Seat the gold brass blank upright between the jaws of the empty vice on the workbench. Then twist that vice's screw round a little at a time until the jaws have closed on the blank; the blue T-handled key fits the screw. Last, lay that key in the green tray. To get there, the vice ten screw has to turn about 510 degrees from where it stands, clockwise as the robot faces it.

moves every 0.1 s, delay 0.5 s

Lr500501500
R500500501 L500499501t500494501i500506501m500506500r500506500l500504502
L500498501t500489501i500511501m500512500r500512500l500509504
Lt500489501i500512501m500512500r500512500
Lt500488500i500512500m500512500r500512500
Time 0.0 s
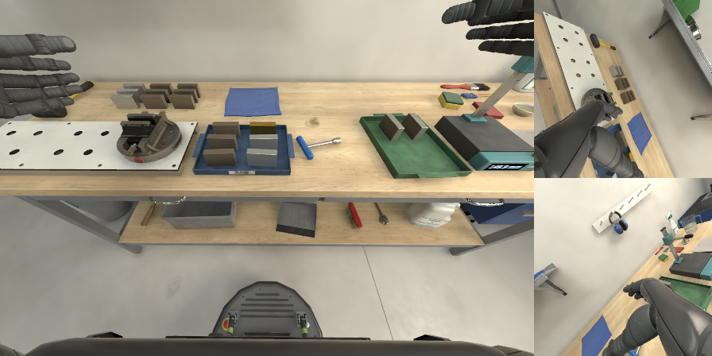C552 R564512327440530574579505561096t515488623i521606624m504606625r487607622l472604602e633544259 L429524321563519575574457449096t515512623i521394624m504394625r487393622l472396602e363550244

L500499500t500488500i500511500m500512500r500512500l501505503
Lt500488500i500511500m500512500r500512500l501509503
Lt500487500i500511500m500512500r500512500l501514503
Lt500489500i500511500m500512500r500511500l500516501
L501500501t500497500i500502500m500501500r500505500l500508500
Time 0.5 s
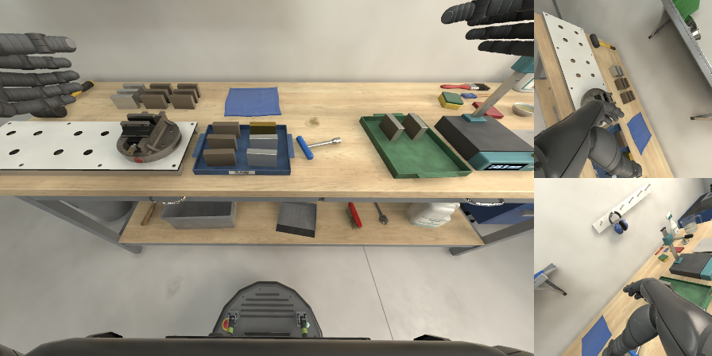C552 R564512327440530574579505561096t515488623i521606624m504606625r487607622l472604602e633544259 L429523321563519575574457449080t515501624i521406626m504405625r488405622l472404606e363550244

L504500502499502497500t500502500i500501500m500501500r500501500
L509500503498504493500t500498500i500503500m500502500r500502500l500501500
L515501505496506488500m500505500l500502500
L521501506494508483500t500495500e501503510
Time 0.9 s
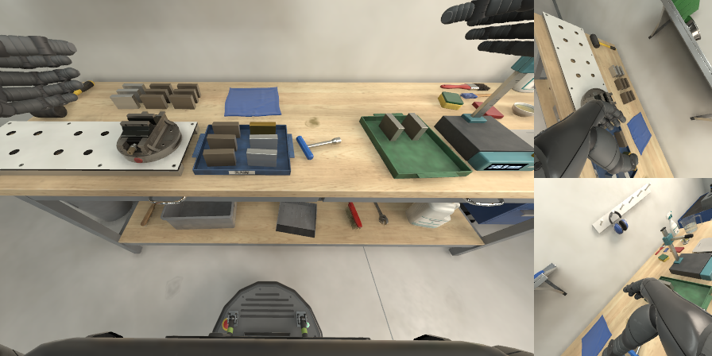C552 R564512327440530574579505562096t515488623i521606624m504606625r487607622l472604602e633544259 L429523321563519575574457449055t515488624i521419626m504418625r488418622l473413609e363550244

L526500507492510478500t500492499i500505499m500503499e502503511
L530497506490512473500t500499500i500499500m500500499e502504511
L534495506488513468500i500499500m500499500e503506514
L536491505484514463500t500502500m500499500e504508517
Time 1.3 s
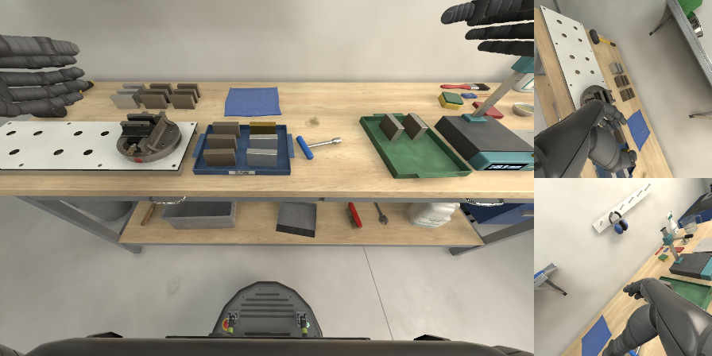C552 R564512327440530574579505562096t515488623i521606624m504606625r487607622l472604602e633544259 L432523322567516573569451447044t515484624i521425626m504424625r488425622l473422609e363551247

L537486505480514458500t500501500m500500501e507508522
L536480506476515454500e508508523
L532475508472515451500e508508522
L526470511467515448500e510509524
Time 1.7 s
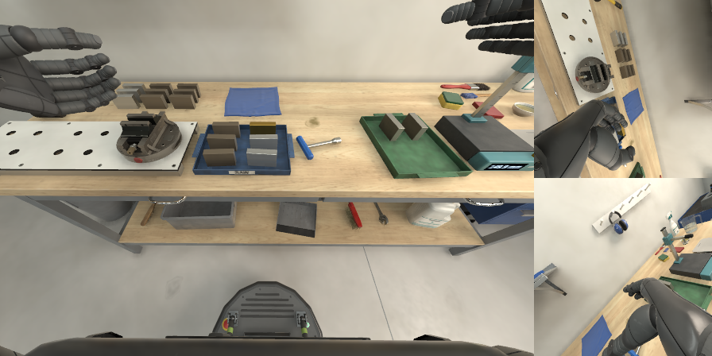C552 R564512327440530574579505561096t515488623i521606624m504606625r487607622l472604602e633544259 L442522323578502562545429446034t515478624i521429625m504428625r488426622l473424609e364552250

L520467516461515446500e512512527
L513466524457516444500e514512528
L506468533454515444500e515511527
R500499500 L499473542452515445500e516510526
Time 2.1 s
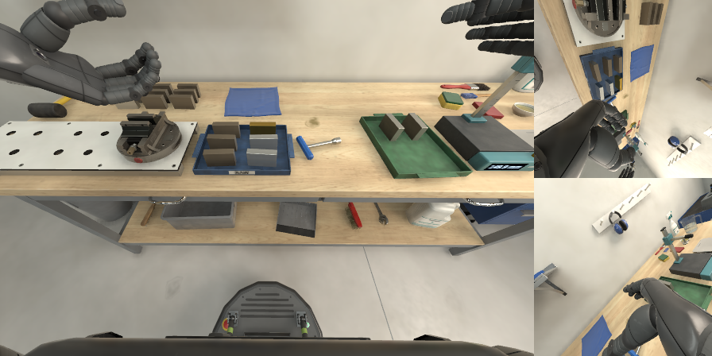C552 R564512327440530574579505561096t515488623i521606624m504606625r487607622l472604602e633544259 L457516325581470551488407466038t515480624i521427625m504427625r488426622l473424609e366556259

L495480549450514446500e518510527
L493491557449513448500e520511527
L493503561449512450500e521510526
L495515564450510453500
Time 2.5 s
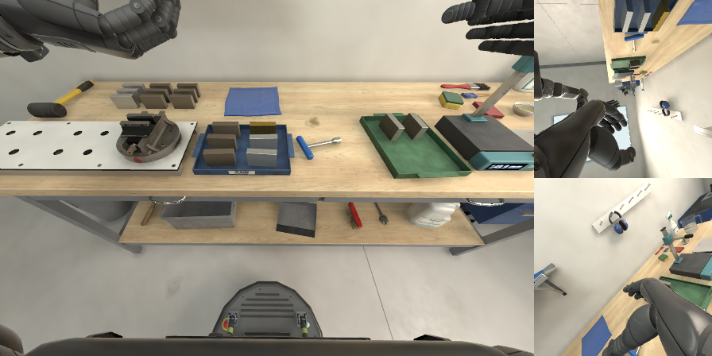C552 R564512327440530574579505561096t515488623i521606624m504606625r487607622l472604602e633544259 L465501334555444563418449526038t515480624i521427625m504427626r488426622l473424609e372560272

L498527564450508458500
L503537561451506462500
L508546554453503467500e522504521
L514553546455502472500e523506520
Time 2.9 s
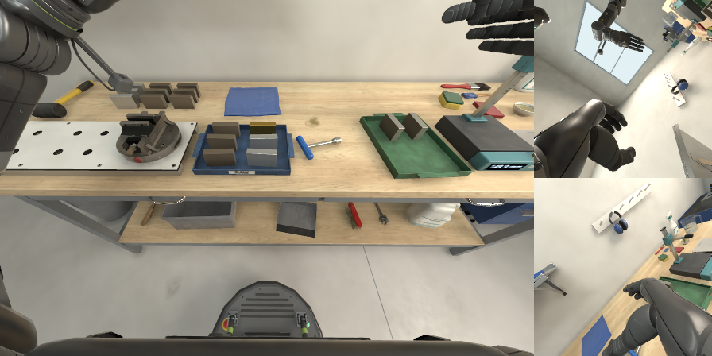C552 R564512327440530574579505561096t515488623i521606624m504606625r487607622l472604602e633544259 L462495352535462586418532548038t515480624i521427625m504427626r488426622l473424609e378563280

L519558537457501477500e522504518
L523560528458501482500e522501517
L526561519460501486500
L527557509463502490500
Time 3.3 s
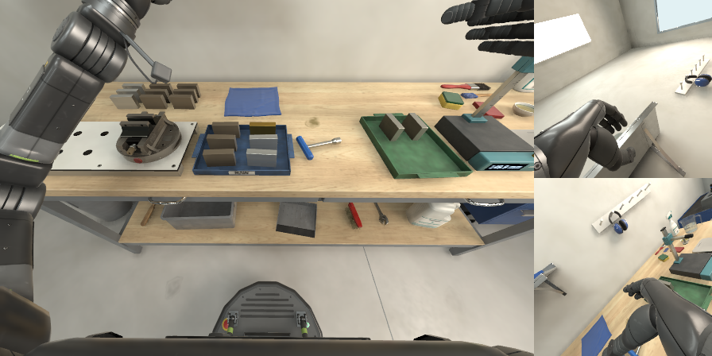C552 R564512327440530574579505561096t515488623i521606624m504606625r487607622l472604602e633544259 L462507378536507593463592508038t515480624i521427625m504427626r488426622l473424609e386565290

L528553502465503493500
L527547495468503495500
L526544490471503496500
L524537487474504497500
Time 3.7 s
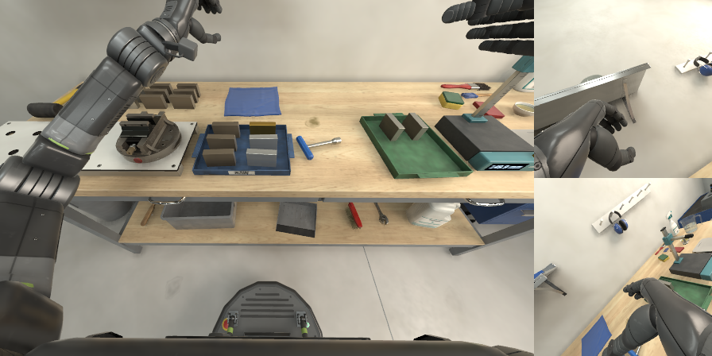C552 R564512327440530574579505561096t515488623i521606624m504606625r487607622l472604602e632544259 L470532394548546575495586450038t515480624i521427625m504427626r488426622l473424609e395567297

L521531485477504498500
L519525484481504499500e510496506
L515520485484504500500e508495505
L512514488487503500500e508496504
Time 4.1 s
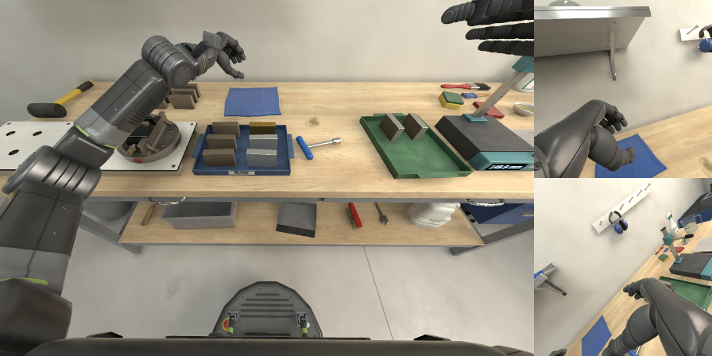C552 R564512327440530574579505561096t515488623i521606624m504606625r487607622l472604602e632544259 L483558395558572539500547412038t515480624i521427625m504427626r488426622l473424609e404566303

L508511490490502500500e507499503
L505506493494501500500e504499502
L502503496497501500500
hold
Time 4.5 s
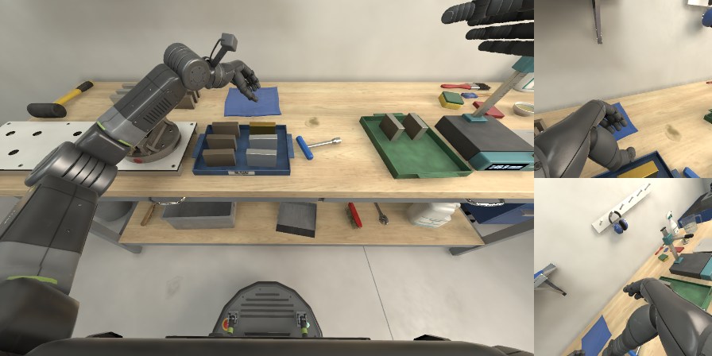C552 R564512327440530574579505561096t515488623i521606624m504606625r487607622l472604602e632544259 L492571388561578512496518402038t515480624i521427625m504427626r488426622l473424609e409565306

hold
hold
hold
L499498498
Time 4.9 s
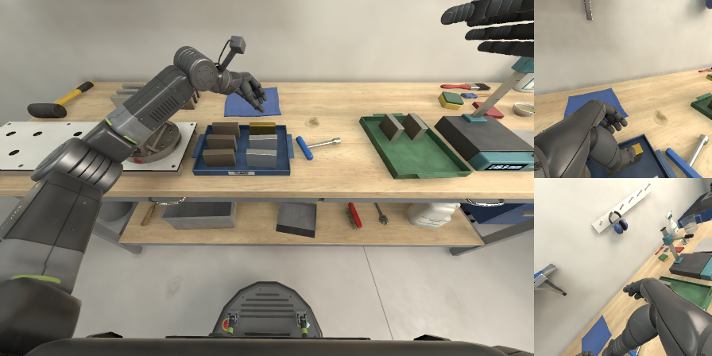C552 R564512327440530574579505561096t515488623i521606624m504606625r487607622l472604602e632544259 L495575384562579501494506400038t515480624i521427625m504427626r488426622l473424609e411565306

L498497498
hold
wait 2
R499500499 L499500499
Re501498496 Le500498499
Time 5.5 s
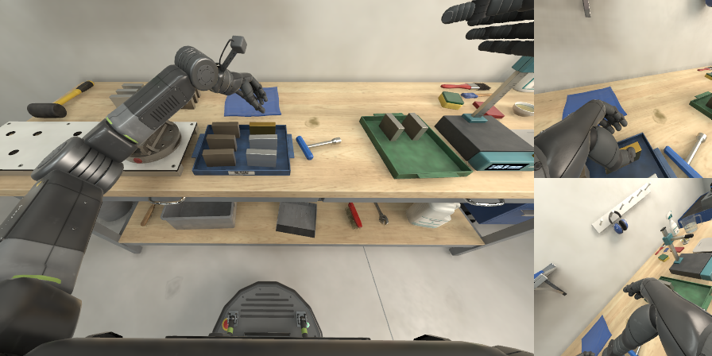C552 R564512327440530574579505562096t515488623i521606624m504606625r487607622l472604602e632544259 L496575384562579500493505400038t515480624i521427625m504427626r488426622l473424609e411565307

Re502495492 Le500495497
Re503491488 L499499499e501492495
Re504489485 Le502491494
Re504487484 Le502490494
Re504486484 Le501490494
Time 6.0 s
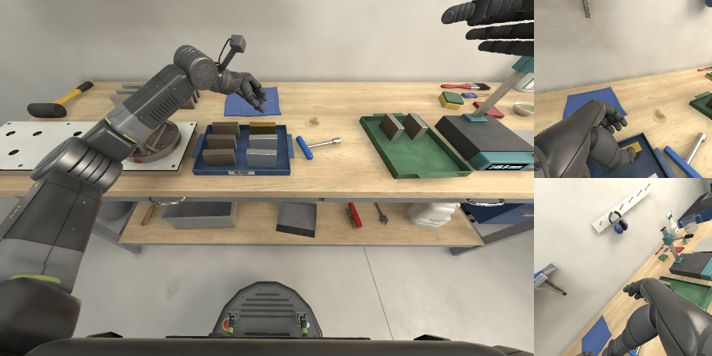C552 R564512327440530574579505561096t515488623i521606624m504606625r487607622l472604602e632544259 L495575384562579500493505400038t515480624i521427625m504427626r488426622l473424609e411565306

Re503486486 L499499499e501490495
R499498499e502488488 Le501491496
Re502491492 Le501493497
R499498498 L498499499
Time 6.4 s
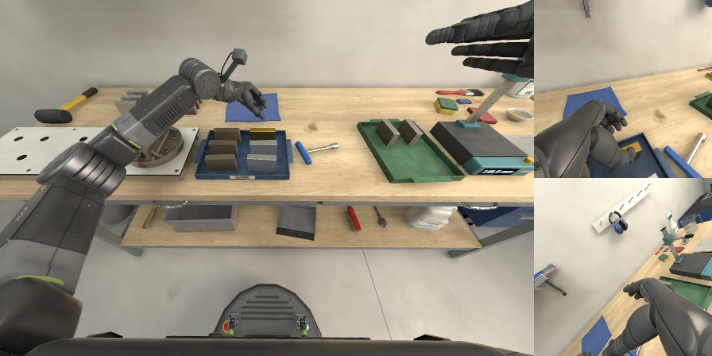C551 R564518329440529574579505562096t515488623i521606624m504606625r487607622l472604602e633546257 L496580386562579500493505400038t515480624i521427625m504427626r488426622l473424609e411567307

hold
hold
hold
hold
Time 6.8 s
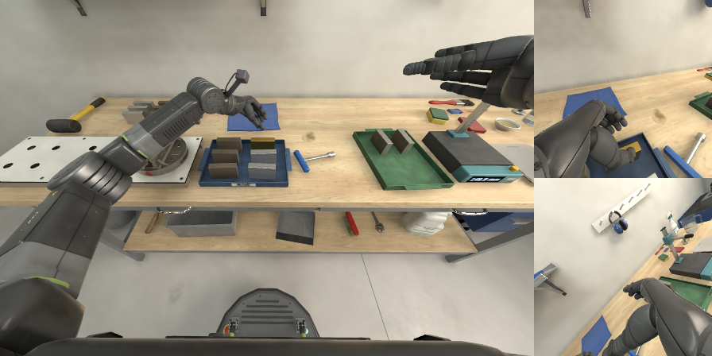C549 R564525332440530574579505562096t515488623i521606624m504606625r487607622l472604602e635548254 L496588389562579500493505400038t515480624i521427625m504427626r488426622l473424609e411571308

hold
L499503499
L498510500
L497519500
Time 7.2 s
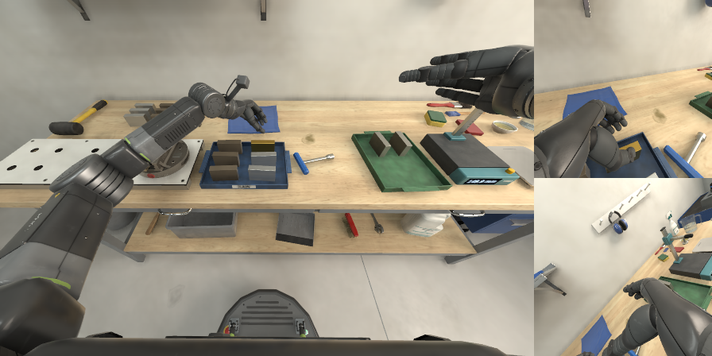C549 R564527332440530574579505561096t515488623i521606624m504606625r487607622l472604602e635549253 L495590389561579500493505400038t515480624i521427625m504427626r488426622l473424609e411572308

L497526501
L496532500
L497532500
L498529500
L499523500t500498500i500503500m500503500r500503500l500503500
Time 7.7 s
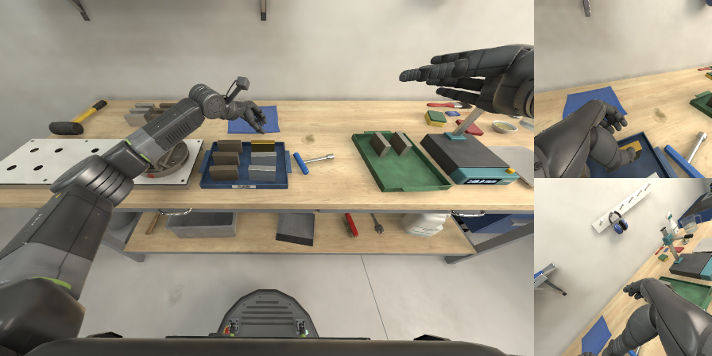C549 R564527332440530574579505561096t515488623i521606624m504606625r487607622l472604602e635549253 L495591389561579500493505400038t515480624i521427625m504427626r488426622l473424609e411573308

R499499499 L499515499t500495500i500505500m500506500r500505500l500505500
L499508499i500505500r500505500l500505500e500501499
L499503499t500496500i500505500m500506500r500505500l500505500
L499501499t500496500i500505500m500506500r500505500l500505500
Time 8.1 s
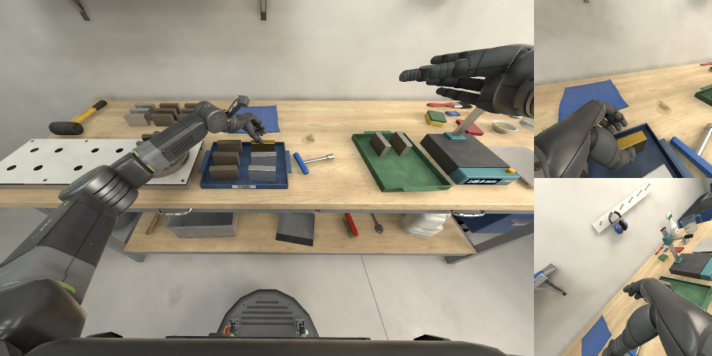C549 R564527332440530574579505561096t515488623i521606624m504606625r487607622l472604602e635549253 L494604390561579500493505400038t515480624i521427625m504427626r488426622l473424609e412579306

Li500505500m500506500r500505500l500505500
L499499499t500496500i500505500m500506500r500505500l500505500
L499500499t500496500i500506500m500503500r500505500l500505500
Lt500496500i500501500m500500499r500505500l500505500
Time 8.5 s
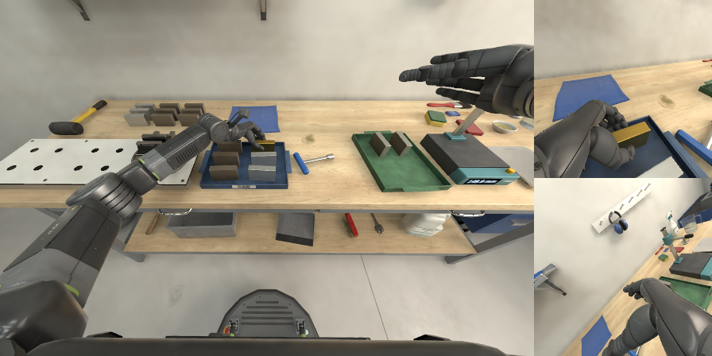C549 R564527332440530574579505562096t515488623i521606624m504606625r487607622l472604602e635549253 L494611390562579500493505400030t515476624i521431625m504432626r488430622l473428609e412582305

Lt500495499i500504499m500503499r500506500l500507500
Lt501484495i500509497m500506498
Lt502474490i499515494m500510496r500505498
Lt502472489i499516494r501506498
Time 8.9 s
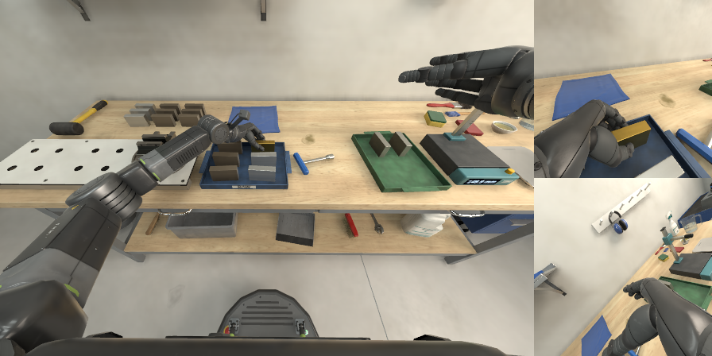C549 R564527332440530574579505562096t515488623i521606624m504606625r487607622l472604602e635549253 L494612390562579500493505400021t515472624i521436626m504437626r488436622l472434609e412582305

Lt502471489i499517494m501511496l501502499
R497500500499499498500t500505501i500495501m500494500r500495500l500496502 L499498498m501510496r501505498
R496502504497497496500t500511501i500489501m500489500r500489500l500492504 L499496499
R494505510493494492500t500511501i500488501m500488500r500488500l500492504 L499490499t502471488r500505498
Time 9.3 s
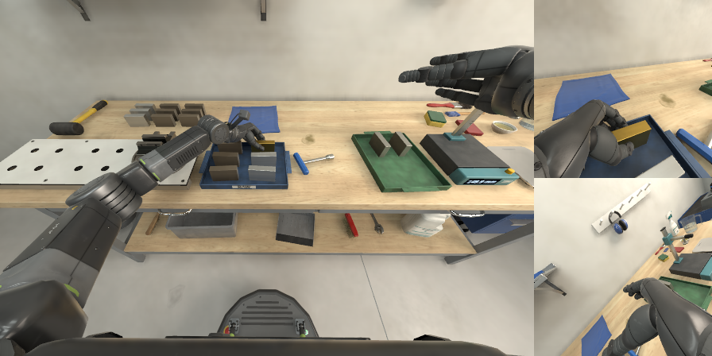C549 R564527332440530574579505561096t515488623i521606624m504606625r487607622l472604602e635549253 L494612390562579500493506400018t516471624i521437626m504438626r487440623l472441609e412582305

R491509517489491487500t500512500i500488500m500488500r500488500 L499481499l500500501
R488514522487487482500t500512500i500489500m500488500r500488500l501494503 L499469500
R486517525485484479500t500512500i500489500m500488500r500488500l501490503 L498458500
R486520527484482478500t500513500i500489500m500488500r500488500l500486502 L493453498l500502499
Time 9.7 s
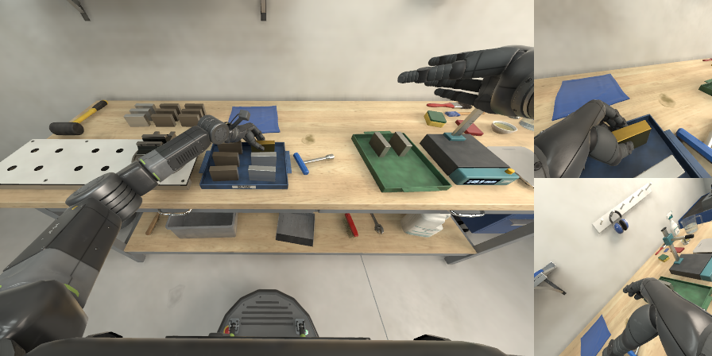C549 R563528333439533573578504563092t515493624i521600625m504601625r488601622l472600604e635549254 L494612390561579500493505400016t516470624i521438625m504440626r488441622l473442609e412582305

R485523528484481478500t500512500i500488500m500488500r500488500l500485501 L485456496
R484526529486480479500t500510500i500488500m500488500r500488500l500489500 L473463494e481483495
R483530530487479480500t500509500i500493500m500490500r500490500l500489500 L462472492e474487489
R483533529489478480500t500507500i500494500m500495500r500495500l500495500 L452478491e470492485
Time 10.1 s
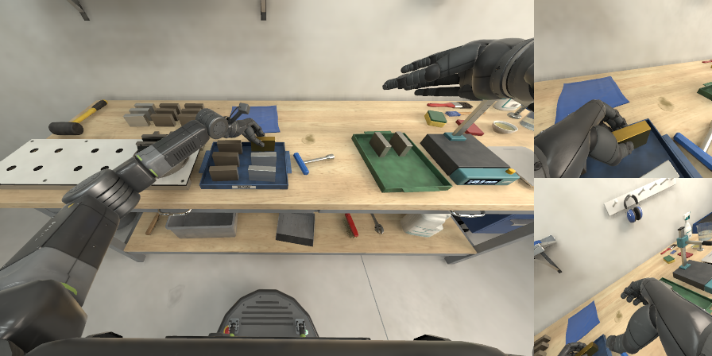C549 R559535341439558554566500575062t515508624i521585626m504586625r488586622l473592608e631548265 L494604390561579500493505400016t516470624i521438626m504440626r487441622l472442610e412578305

R484538528490476481500t500503500m500497500r500497500l500496500 L447482489e468494482
R484542527493474482500t500499500i500499500m500499500 L445483488e468493479
R485546526497474482500t500504499i500497499m500497499 L446482488e471493479
R487552524503473483500t500502500i500499500m500499500l500499500 L446482488e473492479
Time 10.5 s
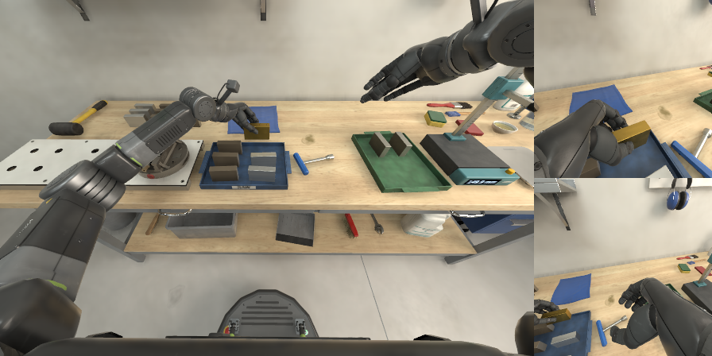C549 R554545351448581526546501589038t515520624i521572626m504573625r488573622l472576609e625548277 L487591388561579500493505400016t516470624i521438626m504440626r487442622l472443609e407574305

R488556521508474484500t500504500i500497500m500499500 L447484488e476493479
R490558516511476486500t500506499i500496500m500499500 L446482489e478493479
R492557512514480488500t500499500i500501500m500501500 L447483489e481493480
R496554507514485491500t500498500i500502500m500501500 L447485489499501500500e484493482
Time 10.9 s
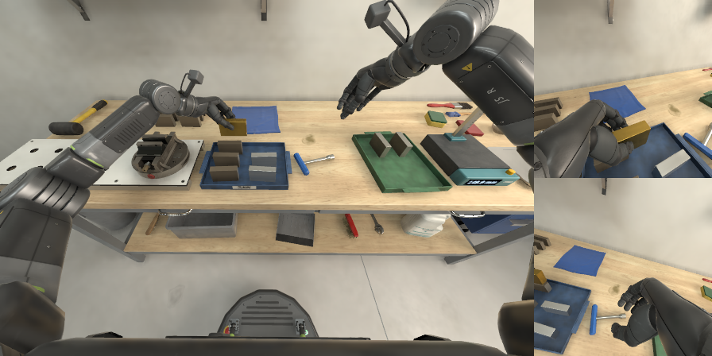C549 R549562362467594499513506599030t515523624i521569626m504568625r488569622l472571609e616549289 L466585384561579500493506400016t516470624i521438626m504440626r487442622l472443609e395571297

R498547503511490494500 L449486489e486494482
R500537501507494497500 L449491489e488495485
R500524500 L452495490e490498485
R501513499 L454498490e491498486
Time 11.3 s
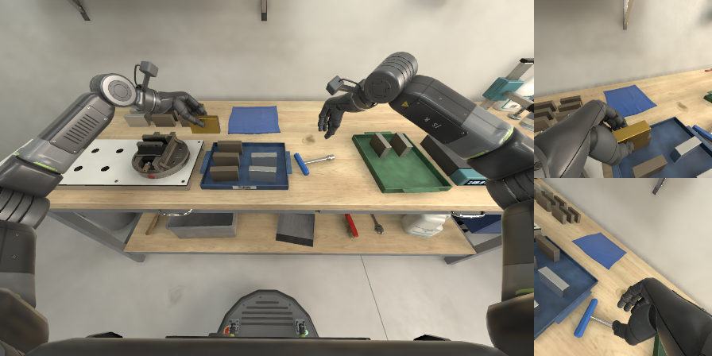C549 R545586371489599501478497597022t515529624i521565625m504567625r488568622l472571609e612557294 L444579380562579500493506400016t516470624i521438626m504440626r487442622l472443609e384568287

L458500490e493499488
L464501491500500500500e495499491
L471501493e497499494
L481499495t501471488r501505498l501500500e498497497
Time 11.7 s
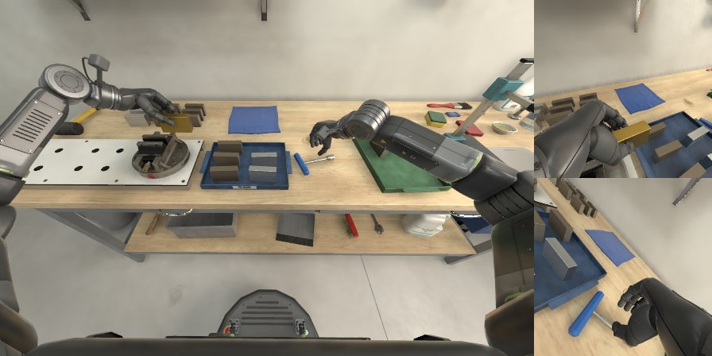C549 R544605374496599513464487592027t515526624i521568625m504568625r488568622l472571609e613567291 L421576376562579499492505400016t516470624i521438626m504440626r487442622l472443609e376565279

L489498497
R502499499 L495497498
hold
L501496498
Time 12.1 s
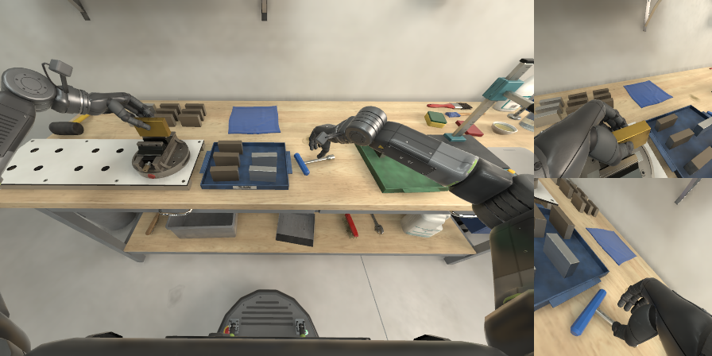C549 R544606374496599513464486592027t515526624i521568625m504568625r488568622l472571609e613568291 L405578373562579499492505400016t516470624i521438626m504440626r487442622l472443609e374565274

hold
hold
hold
hold
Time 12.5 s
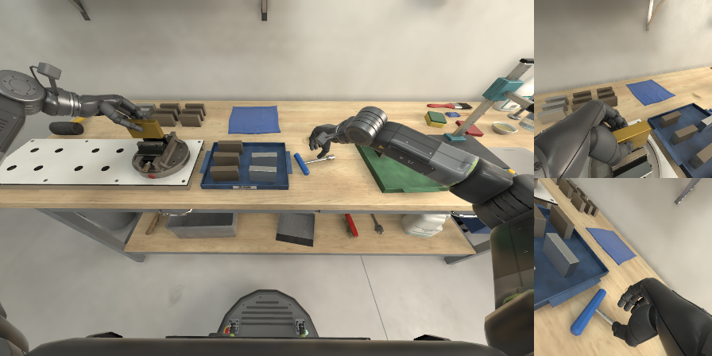C549 R544606374496599513465486593027t515526624i521568625m504568625r488568622l472571609e613568291 L402579372562579499492505400016t516470624i521438626m504440626r487442622l473443609e374564274

Lm500509497l499500500
R502498498 L503495498
hold
R502498498
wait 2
L501496499501500499500t500472489l501501500
L501498500502502498500
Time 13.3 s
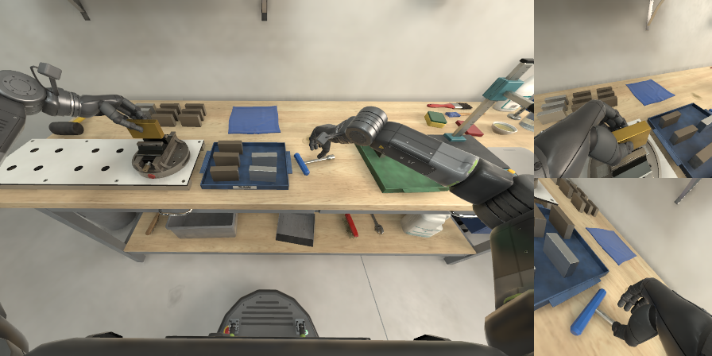C549 R544606374496599513465486593027t515526624i521568625m504568625r488568622l472571609e613568291 L403579372562579499492505400016t516470624i521438626m503440626r487442622l472443609e374564274

L500499500503503498500
L500501500
L500501499
L501502498
L501502498
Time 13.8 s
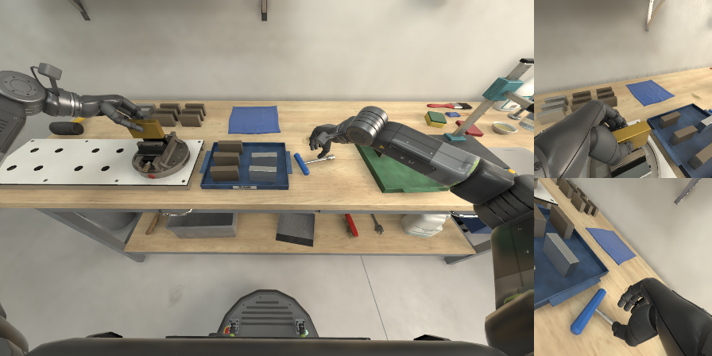C549 R544606374496599513465486593027t515526624i521568625m504568625r488568622l472571609e613568291 L403579372562578500492506400016t515470624i521438626m503440626r487442622l472443609e373565273

L501502498
L501501498
L501501498
L500501499t500473489i499515494m501508496r501504498l499501500
